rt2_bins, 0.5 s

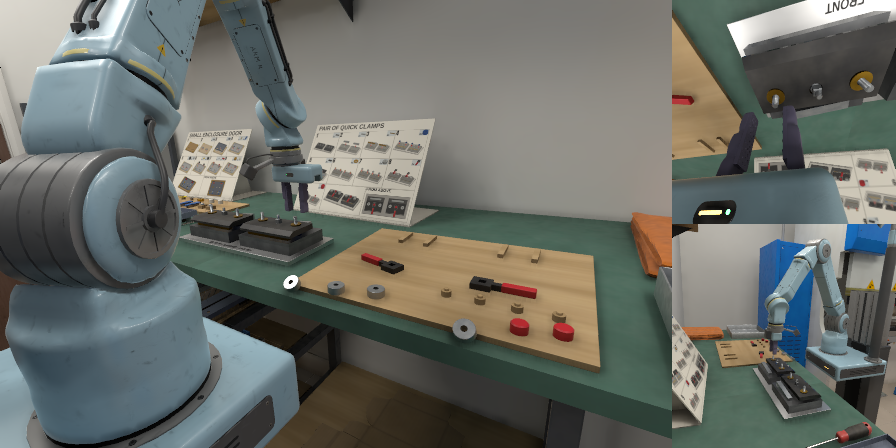R 485 157 104, 1 0 -100, 0 100 0, 31. Base. Camera -61 -343 267, 79 55 -28, 56 -83 -6

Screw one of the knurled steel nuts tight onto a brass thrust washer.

0 127 128 140 128 128 128 146 128 128 128
